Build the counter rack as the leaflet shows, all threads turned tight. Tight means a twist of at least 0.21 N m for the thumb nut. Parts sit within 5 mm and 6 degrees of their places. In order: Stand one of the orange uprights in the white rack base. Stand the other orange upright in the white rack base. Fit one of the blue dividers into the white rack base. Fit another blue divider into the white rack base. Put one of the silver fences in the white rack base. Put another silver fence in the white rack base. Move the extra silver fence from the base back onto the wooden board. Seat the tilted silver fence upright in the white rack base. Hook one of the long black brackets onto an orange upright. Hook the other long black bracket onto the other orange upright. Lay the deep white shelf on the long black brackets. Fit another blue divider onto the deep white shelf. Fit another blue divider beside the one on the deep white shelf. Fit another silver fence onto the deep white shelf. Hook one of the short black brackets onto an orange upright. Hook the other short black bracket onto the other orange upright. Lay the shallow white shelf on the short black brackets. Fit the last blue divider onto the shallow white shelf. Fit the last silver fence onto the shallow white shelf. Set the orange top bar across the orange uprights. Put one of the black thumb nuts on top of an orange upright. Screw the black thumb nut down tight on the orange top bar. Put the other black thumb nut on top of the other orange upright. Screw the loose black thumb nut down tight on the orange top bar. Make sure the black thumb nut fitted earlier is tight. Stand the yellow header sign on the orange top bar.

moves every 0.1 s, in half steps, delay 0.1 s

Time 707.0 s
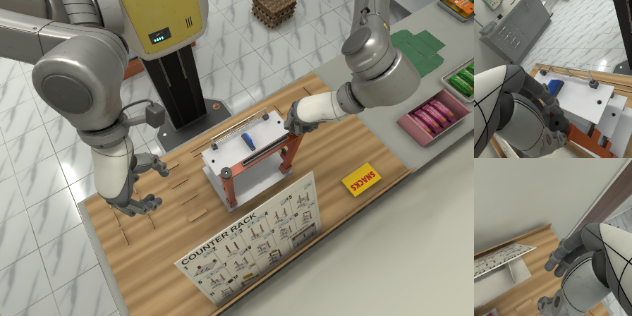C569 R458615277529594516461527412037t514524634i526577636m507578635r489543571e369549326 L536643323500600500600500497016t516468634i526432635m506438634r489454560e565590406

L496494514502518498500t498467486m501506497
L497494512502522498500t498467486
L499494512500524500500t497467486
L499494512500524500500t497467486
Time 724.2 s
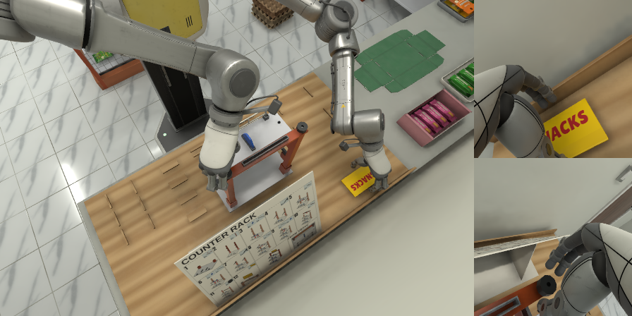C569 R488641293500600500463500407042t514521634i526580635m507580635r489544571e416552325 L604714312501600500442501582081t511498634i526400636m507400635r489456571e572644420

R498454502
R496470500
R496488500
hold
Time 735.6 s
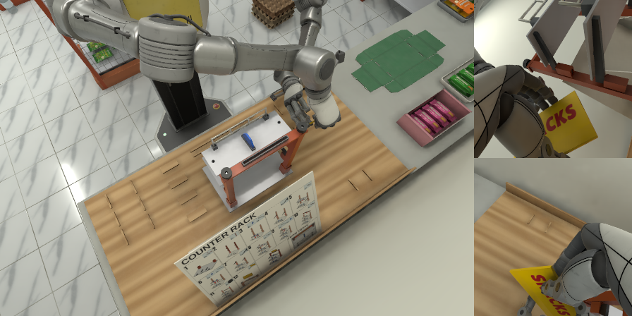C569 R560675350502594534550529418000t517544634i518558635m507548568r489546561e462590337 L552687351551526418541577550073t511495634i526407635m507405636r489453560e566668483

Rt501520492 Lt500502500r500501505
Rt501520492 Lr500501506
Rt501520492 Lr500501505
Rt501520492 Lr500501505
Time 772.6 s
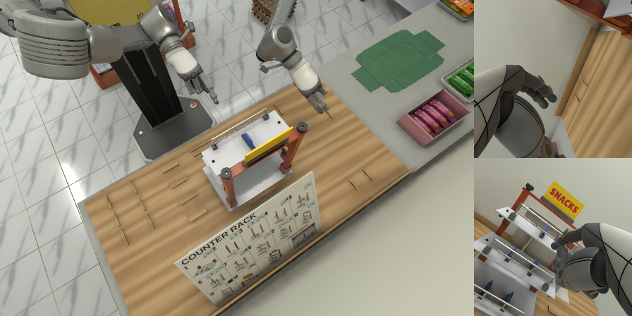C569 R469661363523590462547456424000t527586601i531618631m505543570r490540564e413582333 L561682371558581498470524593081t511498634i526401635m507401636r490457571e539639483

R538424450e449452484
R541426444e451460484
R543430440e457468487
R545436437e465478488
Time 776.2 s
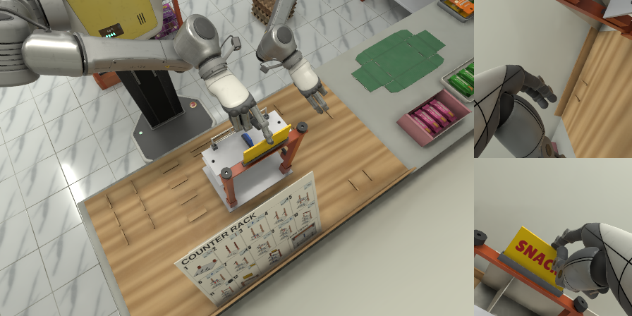C569 R502635318523590462547456424000t527586601i531618631m505543570r490540564e398575325 L561682371558581498470524593081t511498634i526401635m507401636r490457571e539639483

R496498504
hold
hold
hold
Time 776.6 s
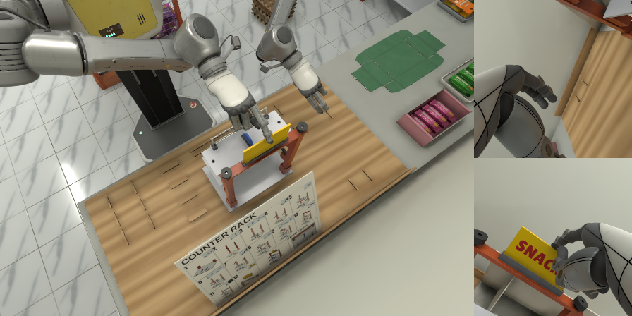C569 R502636318523590462547456424000t527586601i531618631m505543570r490540564e398575325 L561682371558581498470524593081t511498634i526401635m507401636r490457571e539639483

R496496500
R498496498
hold
R498498498
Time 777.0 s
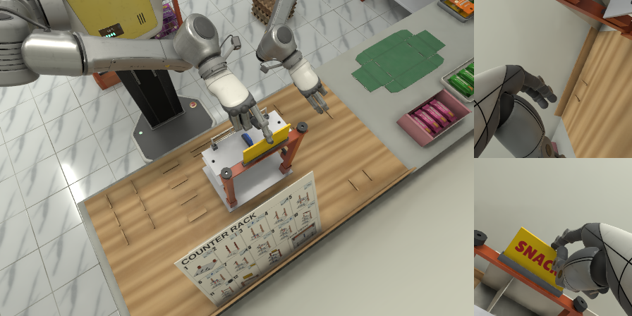C569 R502635318523590462547456424000t527586601i531618631m505543570r490540564e398575325 L561682371558581498470524593081t511498634i526401635m507401636r490457571e539639483

R498498498
R498496496
hold
R498496498
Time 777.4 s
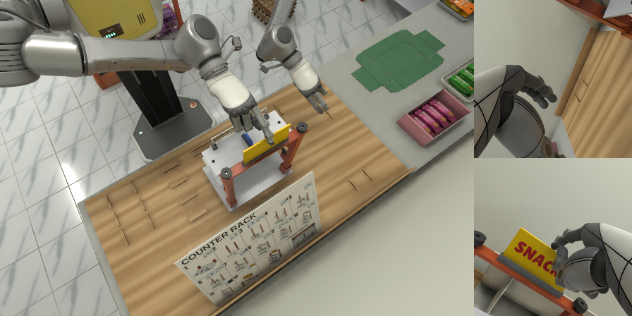C569 R503635317523590462547456424000t527586601i531618631m505543570r490540564e398575325 L561682371558581498470524593081t511498634i526401635m507401636r490457571e539639483

hold
hold
hold
R498480498e501490506
R498460500e497478510
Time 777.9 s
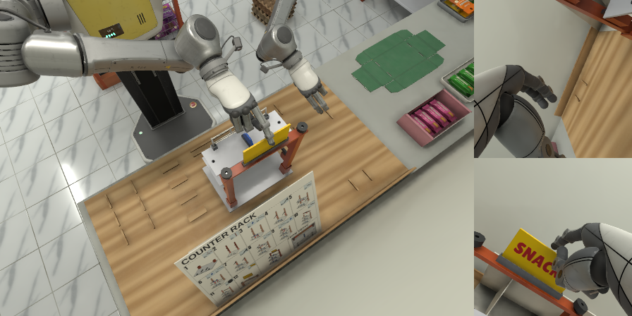C569 R503635317523590462547456424000t527586601i531618631m505543570r490540564e398575324 L561682371558581498470524593081t511498634i526401635m507401636r490457571e539639483

R484452520e491468511
R467458547e487466511
R454478567e491472511
R447500576e497482512
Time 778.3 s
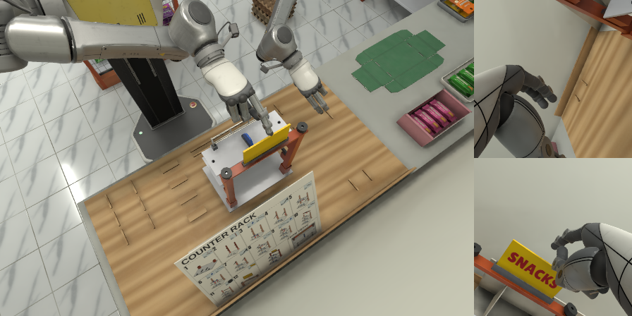C569 R500627321524590462548456424000t527586601i531618631m505543570r490540564e395568327 L561682371558581498470524593081t511498634i526401635m507401636r490457571e539639483

R447520580e507492511
R449534577e515500510
R451546575500500502500e525508511
R452556571e531516510
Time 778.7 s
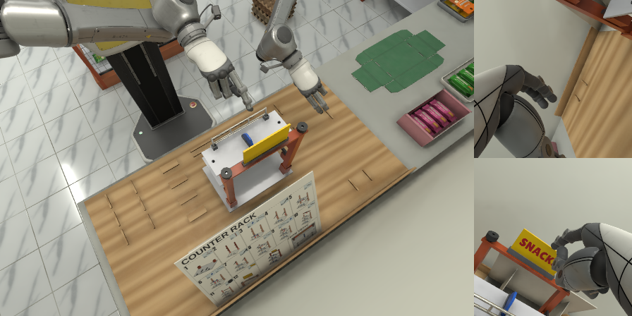C569 R490630337524589462547455424000t527586601i531618631m505543570r490540564e395565329 L561682371558581498470524593081t511498634i526401635m507401636r490457571e539639483

R457566563e539528509
R464576552e543538507
R474584535e544550505
R484586518e540556501
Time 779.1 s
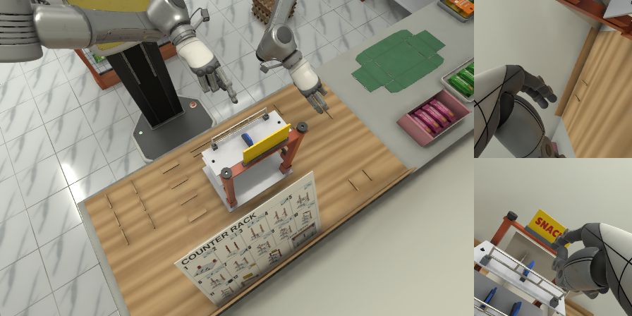C569 R482643350524589462547455424000t527586601i531618631m505543570r490540564e403570331 L561682371558581498470524593081t511498634i526401635m507401636r490457571e539639483

R498574500e530554497
R506556487e517542494
R508534481
R508514481
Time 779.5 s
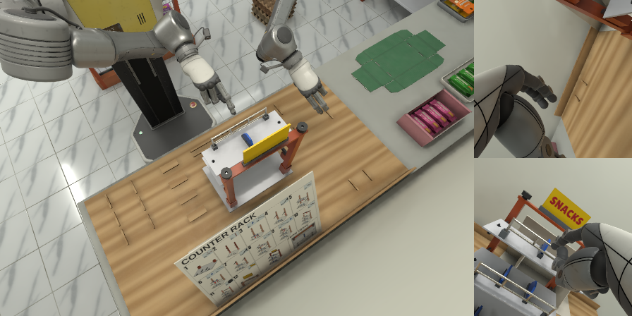C569 R481658352523589462548455424000t527586601i531618631m505543570r490540564e409581330 L561682371558581498470524593081t511498634i526401635m507401636r490457571e539639483

hold
R500498496
R498498500
hold
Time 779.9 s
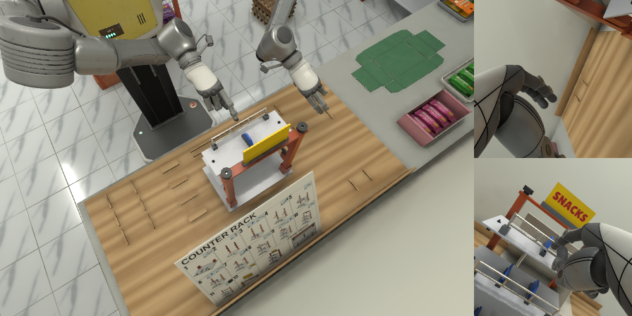C569 R483661348523590462548455424000t527586601i531618631m505543570r490540564e409582329 L561682371558581498470524593081t511498634i526401635m507401636r490457571e539639483

hold
hold
R500498498
R503498494
R501498494
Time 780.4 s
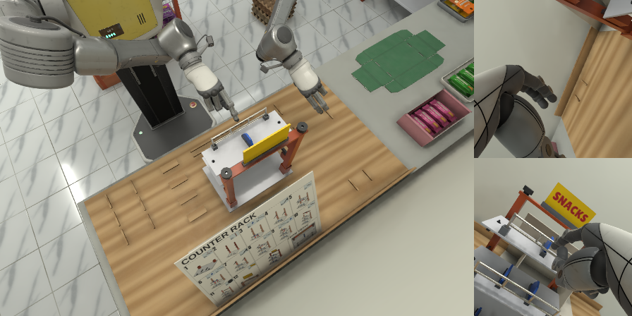C569 R483661348523590462548455424000t527586601i531618631m505543570r490540564e409582329 L561682371558581498470524593081t511498634i526401635m507401636r490457571e539639483

R498498496
R498498496
R500498496
R500498496
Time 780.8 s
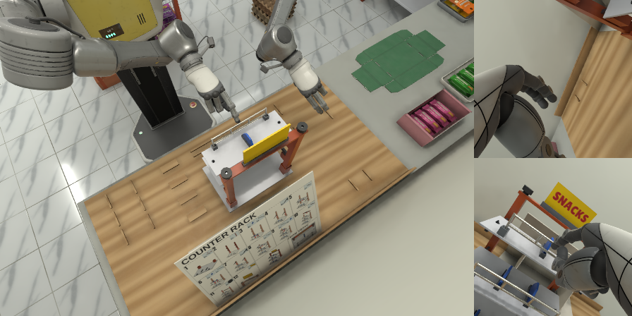C569 R484661347523590462548455424000t527586601i531618631m505543570r490540564e408583329 L561682371558581498470524593081t511498634i526401635m507401636r490457571e539639483

hold
R498498496
hold
R498498498
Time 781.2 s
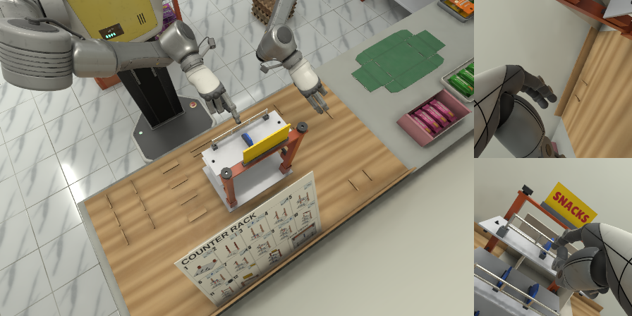C569 R484661346523590462548455424000t527586601i531618631m505543570r490540564e408583328 L561682371558581498470524593081t511498634i526401635m507401636r490457571e539639483

hold
hold
hold
hold
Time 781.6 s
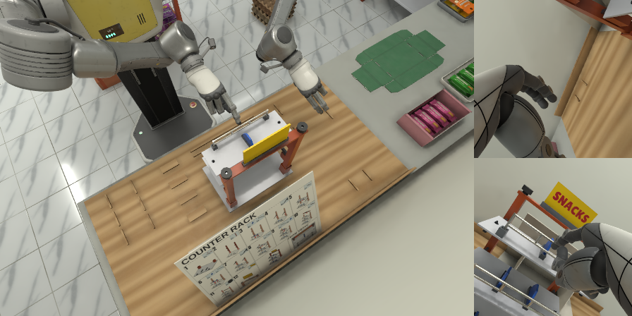C569 R484661346523590462548455424000t527586601i531618631m505543570r490540564e408583328 L561682371558581498470524593081t511498634i526401635m507401636r490457571e539639483

hold
R496484504
R496472504e494480503
R501468494e490476503
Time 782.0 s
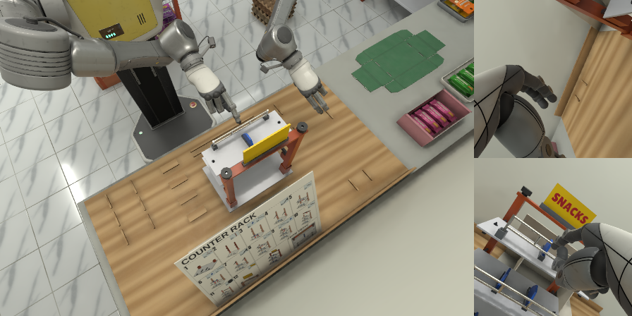C569 R484660346523590462548455424000t527586601i531618631m505543570r490540564e407582328 L561682371558581498470524593081t511498634i526401635m507401636r490457571e539639483

R510472483
R515486472
R516502468
R510516479
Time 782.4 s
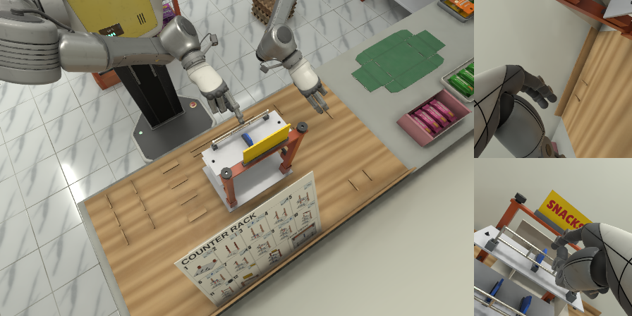C569 R486655343523590462548455424000t527586601i531618631m505543570r490540564e405579328 L561682371558581498470524593081t511498634i526401635m507401636r490457571e539639483

R503520494
R498514504
R496506504
R494502503
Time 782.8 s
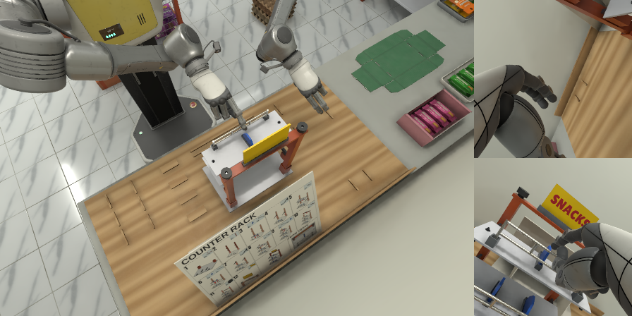C569 R488659340523590462548456424000t527586601i531618631m505543570r490540564e406582327 L561682371558581498470524593081t511498634i526401635m507401636r490457571e539639483

R494504501
R496502504e504498502
R496498504
R495496506
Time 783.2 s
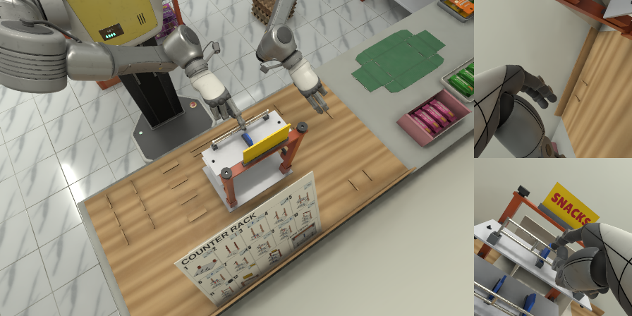C569 R488660340523590462548455424000t527586601i531618631m505543570r490540564e406582327 L561682371558581498470524593081t511498634i526401635m507401636r490457571e539639483

R493498505
hold
R496498504
R495498506
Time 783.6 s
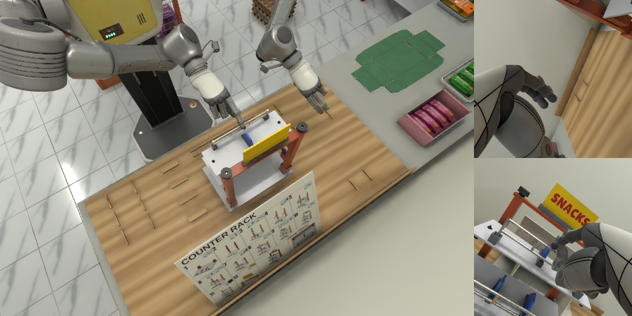C569 R487660341523589462548455424000t527586601i531618631m505543570r490540564e406582327 L561682371558581498470524593081t511498634i526401635m507401636r490457571e539639483

R493498505
R493500505
R495500506
R496498504
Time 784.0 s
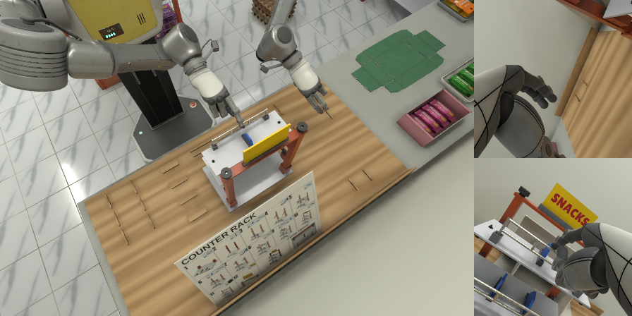C569 R487660342523589462548455424000t527586601i531618631m505543570r490540564e406582327 L561682371558581498470524593081t511498634i526401635m507401636r490457571e539639483

hold
hold
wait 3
R496498502
hold
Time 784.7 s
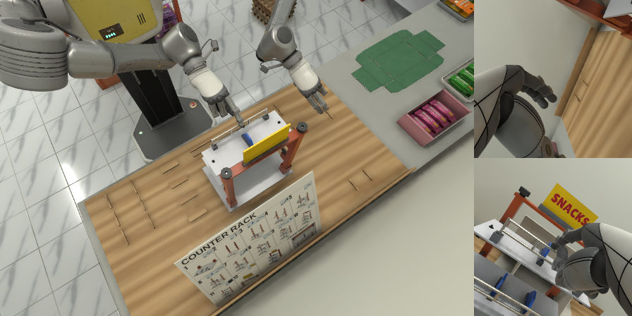C569 R487660342523590462548455424000t527586601i531618631m505543570r490540564e406582328 L561682371558581498470524593081t511498634i526401635m507401636r490457571e539639483

R498498500
hold
R498498498
R498498498
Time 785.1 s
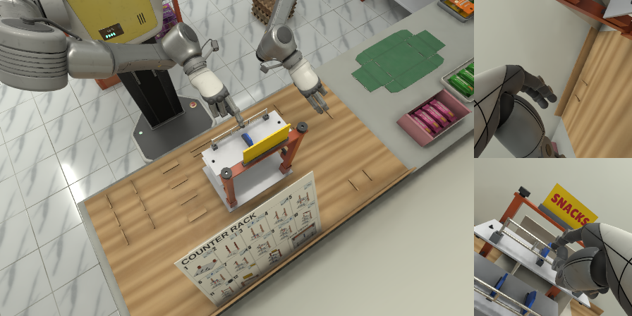C569 R487660342523590462548455424000t527586601i531618631m505543570r490540564e406582327 L561682371558581498470524593081t511498634i526401635m507401636r490457571e539639483

R500496498
R500496498
hold
R496498500
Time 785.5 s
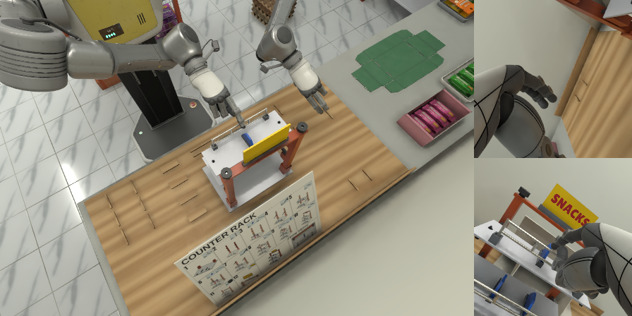C569 R487660342523590462548455424000t527586601i531618631m505543570r490540564e406582327 L561682371558581498470524593081t511498634i526401635m507401636r490457571e539639483

hold
hold
hold
R498482500
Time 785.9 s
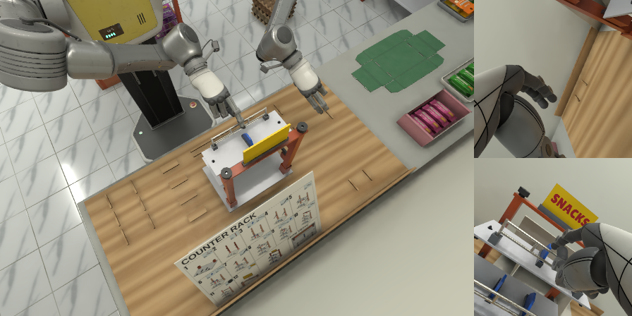C569 R487659341523590462548455424000t527586601i531618631m505543570r490540564e406582327 L561682371558581498470524593081t511498634i526401635m507401636r490457571e539639483

R496468504
R484472518e497478508
R474486535e505484511
R473508539e515504510
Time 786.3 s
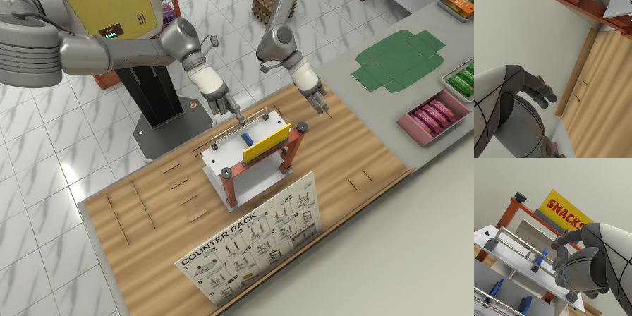C569 R486655343523590462548456424000t527586601i531618631m505543570r490540564e405579328 L561682371558581498470524593081t511498634i526401635m507401636r490457571e539639483

R478526532e519520506
R488530513e516524502
R498526500e510520499
R501514494
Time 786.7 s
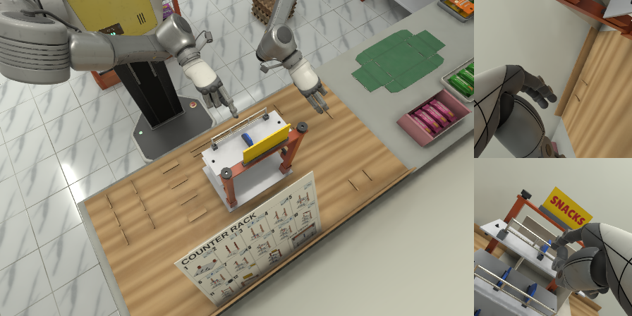C569 R482659349523589462548455424000t527586601i531618631m505543570r490540564e408581329 L561682371558581498470524593081t511498634i526401635m507401636r490457571e539639483

R500504496
R500498496
R500498496
R500498496
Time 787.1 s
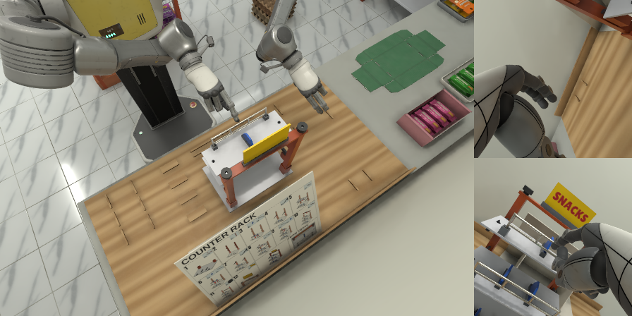C569 R483661348523589462548455424000t527586601i531618631m505543570r490540564e408582329 L561682371558581498470524593081t511498634i526401635m507401636r490457571e539639483

R500498496
R498498496
R498498496
R500498496
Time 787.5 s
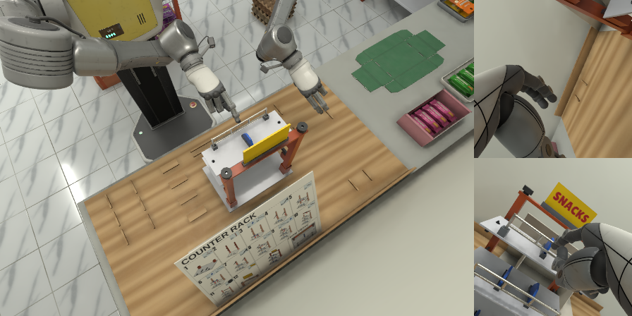C569 R484661347523590462548456424000t527586601i531618631m505543570r490540564e408582329 L561682371558581498470524593081t511498634i526401635m507401636r490457571e539639483

R500498496
R500498496
R498498496
R498498498
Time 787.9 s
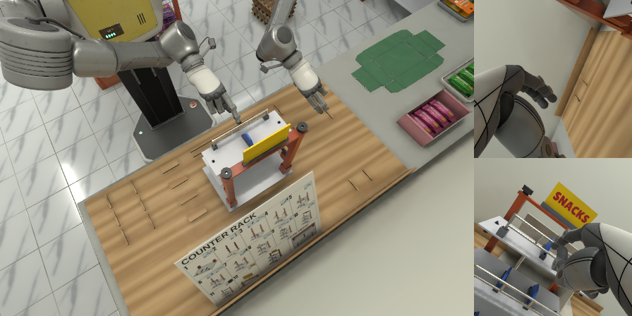C569 R485661346523590462548455424000t527586601i531618631m505543570r490540564e408583328 L561682371558581498470524593081t511498634i526401635m507401636r490457571e539639483

hold
R496498504
R493494507
R493482507
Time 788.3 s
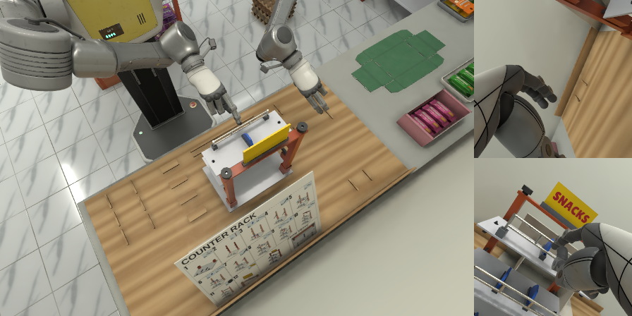C569 R485661346523590462548455424000t527586601i531618631m505543570r490540564e408583328 L561682371558581498470524593081t511498634i526401635m507401636r490457571e539639483

R496470504e494480503
R503468490e490478501
R511476477e488486497
R516494470
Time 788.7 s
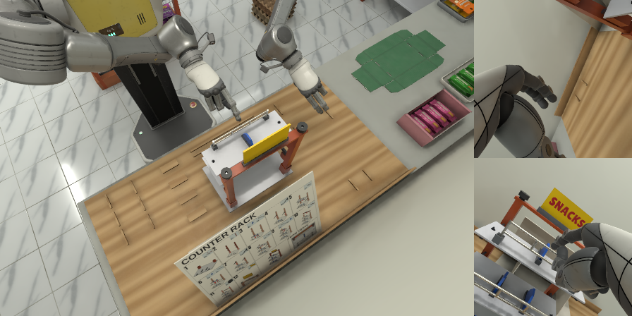C569 R485657346523589462548455424000t527586601i531618631m505543570r490540564e406579329 L561682371558581498470524593081t511498634i526401635m507401636r490457571e539639483

R516508470
R510518483
R500520496
R496514504
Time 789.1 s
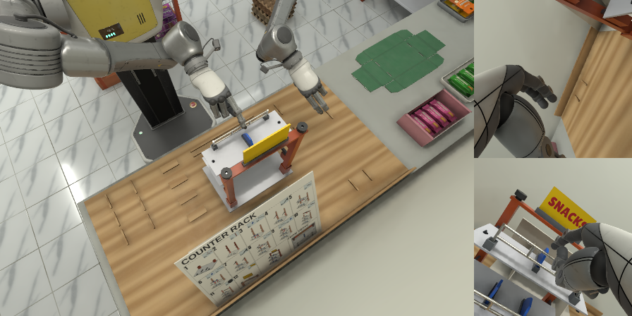C569 R488658340523590462548456424000t527586601i531618631m505543570r490540564e405581327 L561682371558581498470524593081t511498634i526401635m507401636r490457571e539639483

R494506503
R493500505
hold
R495498506
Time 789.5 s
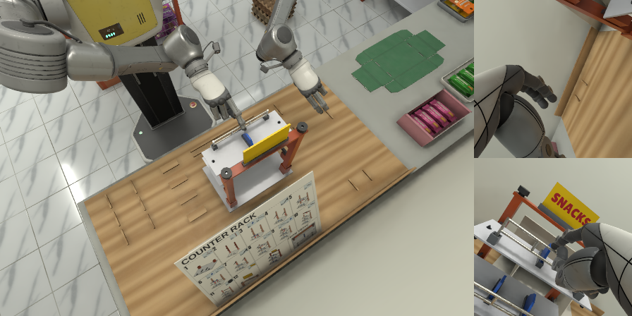C569 R488660340523590462548455424000t527586601i531618631m505543570r490540564e406582327 L561682371558581498470524593081t511498634i526401635m507401636r490457571e539639483

R495498506
R493498505
R493498505
R493498505
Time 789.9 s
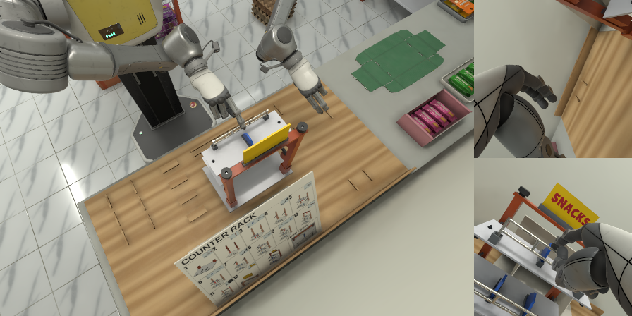C569 R487660341523590462548455424000t527586601i531618631m505543570r490540564e406582327 L561682371558581498470524593081t511498634i526401635m507401636r490457571e539639483

R495498506
R495498506
R493498505e504496504
hold
